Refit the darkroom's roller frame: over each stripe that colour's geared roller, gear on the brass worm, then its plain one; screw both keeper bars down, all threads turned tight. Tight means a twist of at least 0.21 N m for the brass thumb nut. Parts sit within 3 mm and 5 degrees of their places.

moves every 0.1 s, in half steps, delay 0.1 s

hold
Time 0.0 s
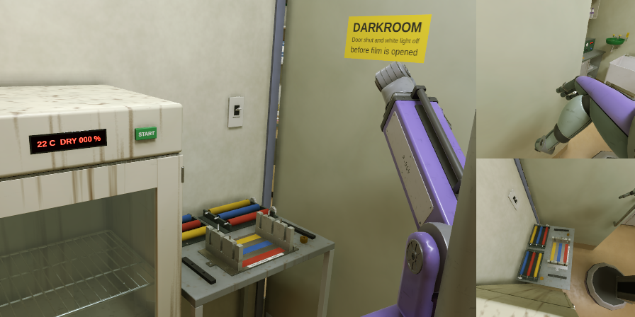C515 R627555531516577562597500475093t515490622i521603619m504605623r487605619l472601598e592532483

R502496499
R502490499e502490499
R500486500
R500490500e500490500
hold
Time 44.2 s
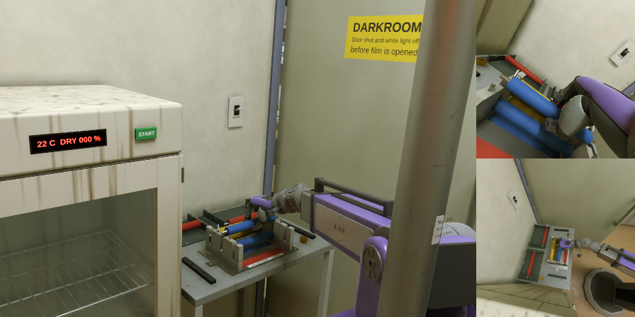C515 R514644560472592528442461571022t515525622i523562623m506562622r492528564l483531556e552605504

R502528499
R502526499
R502516499
hold
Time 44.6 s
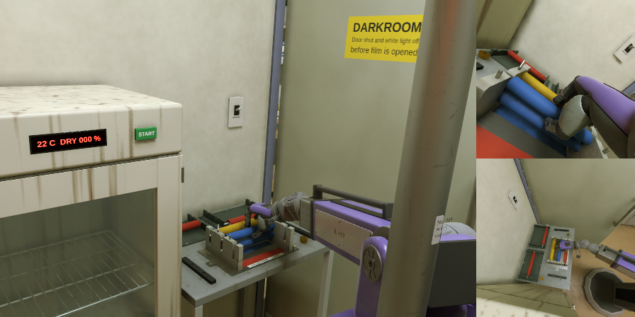C515 R514650560472592528442461571022t515525622i523562623m506562622r492528564l483531556e552609505

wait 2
Rt500511497i500495499m500496499
R502498499499500498500t499500500i500499500m500501500r500500501
R502498499496500498500t500499500i500501500r500500501
Rr500500499
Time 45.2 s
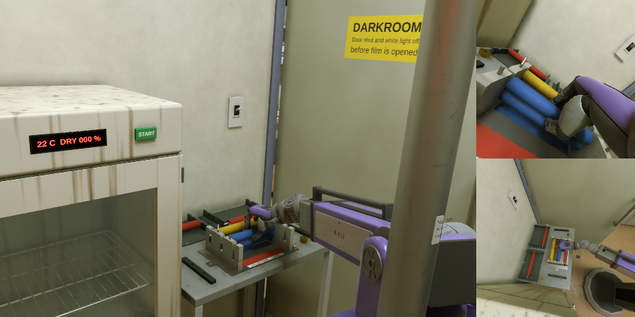C515 R514651560473592528442461571023t515524622i523563623m506563623r492528564l483531556e552610505

R500498497496500498500t500499500i500501500m500501500r500500499
R500498497498500497500i500501500
R502496499498500497500t500496500i499505500m500505500r500500501
R503496498498500497500i500512500m500508500r499501506l500500502
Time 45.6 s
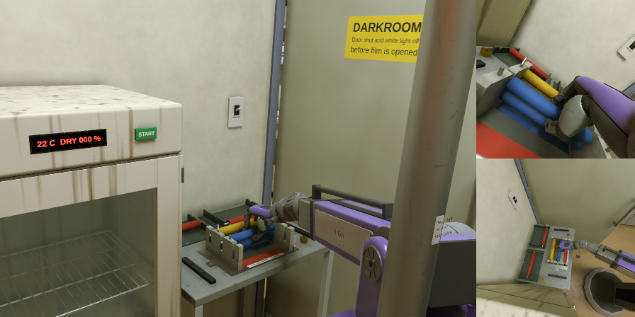C515 R514651560474593526441464572027t515523622i523565623m506565623r493528565l483531557e551609505

R503492498t500498500l500500509
R504486495t500501500i501504499r499502510l499500507
R507476493t500502500l500500507
R509466491r500502504l500500502
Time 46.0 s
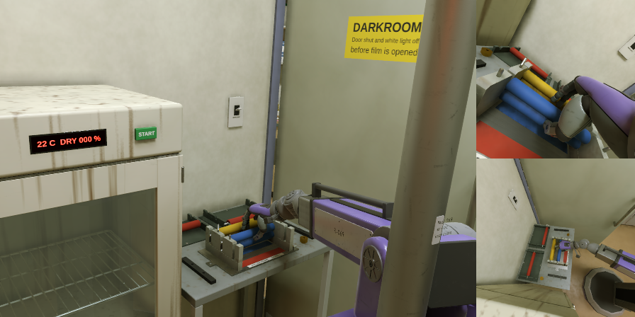C515 R515650560476594525440466573039t515520622i523575623m506573623r492529572l483531563e551607505

R507456500503500498500i500499500r500501503l500502506
R505450514507502495500
R503458545511502492500
R503470576516504488500
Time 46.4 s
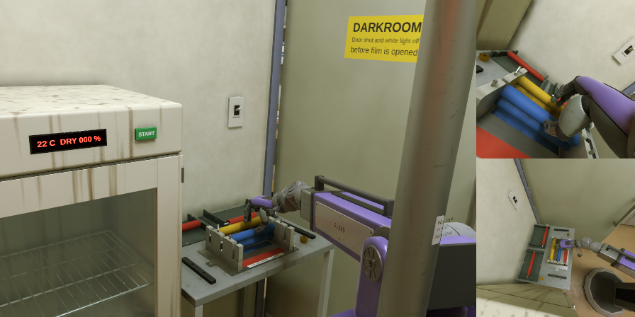C515 R516642560477594526440465572036t515522622i524573623m506573623r492531578l482532569e552601505

R505486600516504488500l500500501
R506494609513504491500
R507498613508504494500
R509500612
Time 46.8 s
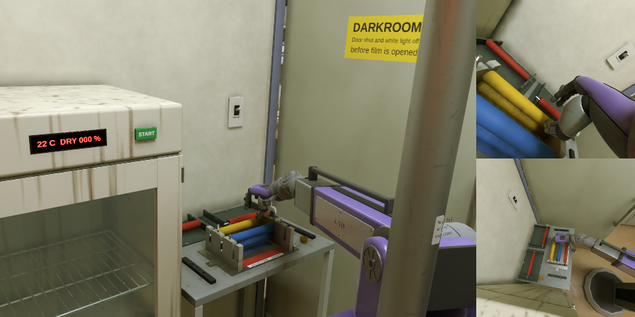C515 R517638578485592536439463570036t515522622i524573623m506573623r491531578l482532570e549599518

R510500613500500503500
R510502611495500506500
R509518602491498509500
R507538586491498511500
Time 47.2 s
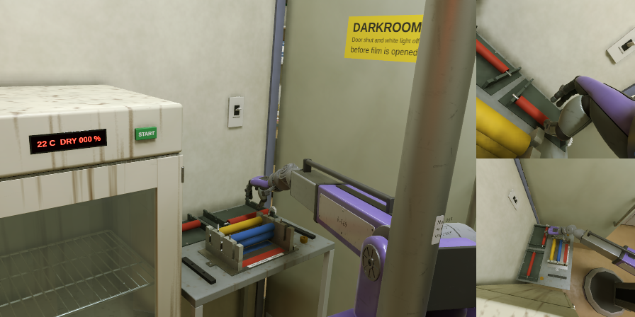C515 R518639603484593534440463571036t515522622i524573623m506573623r491531578l482532570e550600546

R505552555491498511500
R503552525491500509500
R502532506496500505500
hold
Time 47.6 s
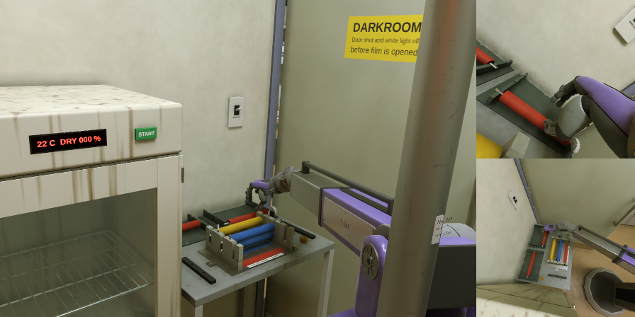C515 R519649613478593528442464573036t515522622i524573623m506573623r491531578l482532570e552608556

hold
hold
R502498499
R500508500
R496524505
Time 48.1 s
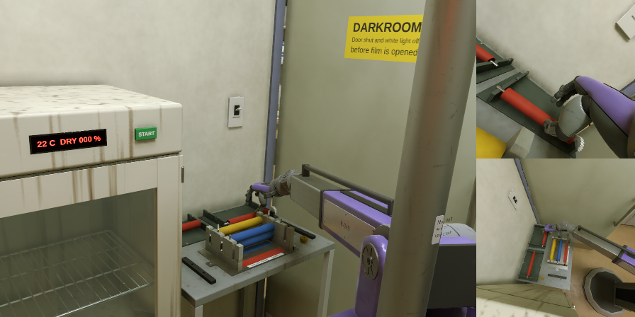C515 R519650613477593528442464573036t515522622i524573623m506573623r491531578l482532570e553609556

R491538511
R490542514
R491540511
R493530507
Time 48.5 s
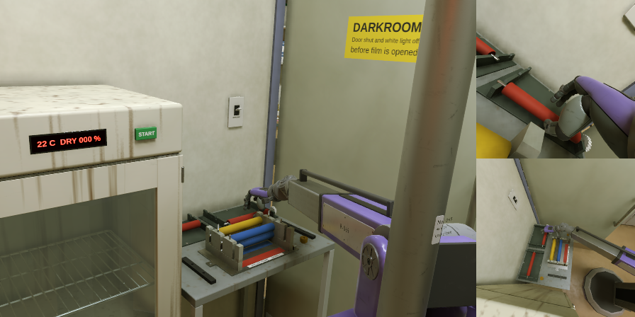C515 R517656615477593528442464573036t515522622i524573623m506573623r491531578l482532570e551615559

R495518503
hold
hold
hold
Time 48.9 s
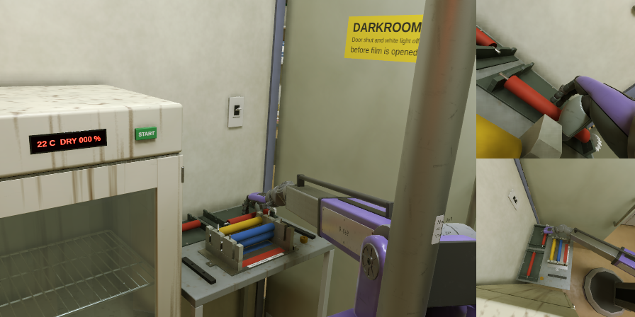C515 R516661616477593528442464573036t515522622i524573623m506573623r491531578l482532570e550619560

Rt500502500m500499500
Rt500505500i500496500m500495500
hold
Rt500505500i500496500m500495500
Rt500499500i500496500m500495500
Ri500496500m500495500
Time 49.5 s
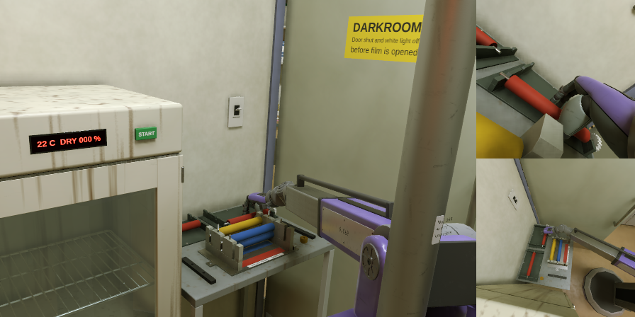C515 R516661616477593528442464573028t515525622i524569623m506568623r491531578l482532570e550619560

Ri500496500m500495500
Ri500496500m501500500
Ri500496500m500501500
Ri500495500
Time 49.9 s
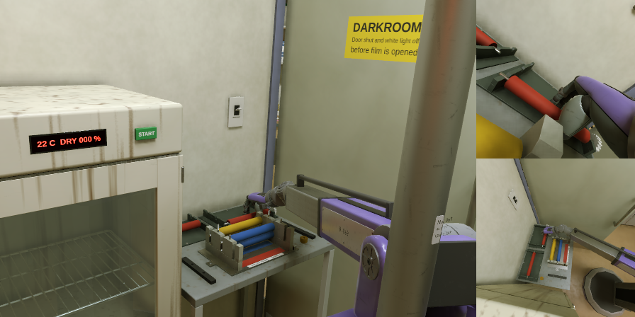C515 R516661616477593528442464573026t515524622i524564623m506565623r491531578l482532570e550619560

Rt501509498i499497499m500494498r500500498
Rt502517495i499493498m500490496r500499496l501499497
R502496499t502524492i498490497m500488495l501499496
R502476499t502522493m499489496r500499496l502499496
